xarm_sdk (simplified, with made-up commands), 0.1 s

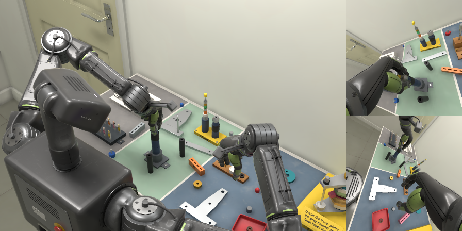R 377 -233 1003, 0 0 -100, 46 89 0, 46, tips 15 17 124, 24 77 125, 7 77 126, -10 40 66, -21 39 60. L 431 97 947, -1 0 -100, -90 -43 1, 13, tips 18 -31 124, 23 -58 125, 6 -60 125, -10 -40 64, -21 -39 58. Base. Camera -405 -712 1926, 59 51 -62, 63 -77 -3
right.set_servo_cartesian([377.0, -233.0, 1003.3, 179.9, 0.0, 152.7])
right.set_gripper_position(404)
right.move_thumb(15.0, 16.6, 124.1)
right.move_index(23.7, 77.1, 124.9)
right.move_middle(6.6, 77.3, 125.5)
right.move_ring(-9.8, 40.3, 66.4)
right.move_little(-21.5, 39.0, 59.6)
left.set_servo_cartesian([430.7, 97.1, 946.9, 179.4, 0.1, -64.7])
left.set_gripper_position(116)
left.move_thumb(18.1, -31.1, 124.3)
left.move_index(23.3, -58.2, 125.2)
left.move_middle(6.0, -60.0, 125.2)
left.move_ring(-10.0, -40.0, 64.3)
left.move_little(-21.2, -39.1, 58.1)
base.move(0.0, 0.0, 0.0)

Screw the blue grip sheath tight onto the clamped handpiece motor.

right.set_servo_cartesian([376.6, -233.0, 1003.3, 179.9, 0.0, 152.7])
right.move_thumb(15.1, 16.7, 124.1)
right.move_middle(6.6, 77.1, 125.5)
right.move_ring(-9.8, 40.3, 66.5)
right.move_little(-21.4, 39.0, 60.1)
left.set_servo_cartesian([429.5, 98.0, 948.0, 179.7, -0.2, -87.9])
left.set_gripper_position(0)
left.move_thumb(16.7, -58.5, 113.3)
left.move_index(21.4, -45.3, 119.8)
left.move_middle(5.5, -46.0, 118.6)
left.move_ring(-10.0, -40.0, 61.4)
left.move_little(-20.3, -39.6, 55.2)
base.move(0.0, -0.1, 0.0)
